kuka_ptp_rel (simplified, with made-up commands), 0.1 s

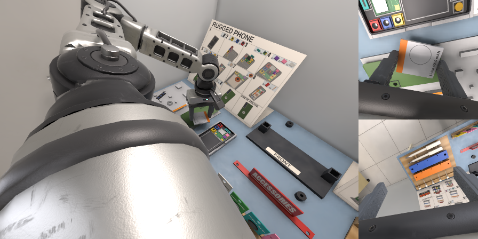R joints 1 130 43 99 -38 115 -143, 273 -296 521, 0 0 -100, 0 100 0, 110. L joints 69 90 -95 116 78 -67 106, 311 412 58, 0 1 -100, -98 22 0, 63. Torso joints 417. Base. Head 66 49. Camera 71 71 507, 26 60 -76, 92 -40 0

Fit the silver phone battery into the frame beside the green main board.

R: PTP_REL {A1 0.08, A2 -0.66, A3 -0.28, A4 1.18, A5 -0.32, A6 -0.63, A7 0.35}
L: PTP_REL {A1 1.85, A2 -2.76, A3 -4.03, A4 1.89, A5 -2.90, A6 0.73, A7 11.44}
L: GRIP(60.0)
SET_torso({t1 5.4})
